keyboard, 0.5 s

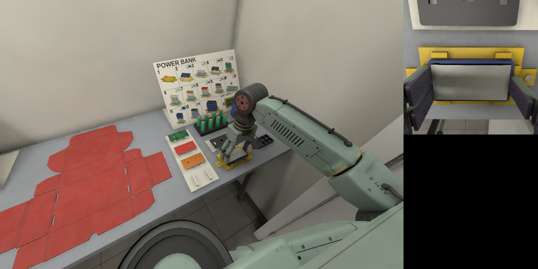R 132 457 343, 0 100 0, 89 0 46, 87. Base. Head -22 46. Camera 489, 0 72 70, 100 0 0

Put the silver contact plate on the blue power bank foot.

> l1 z15
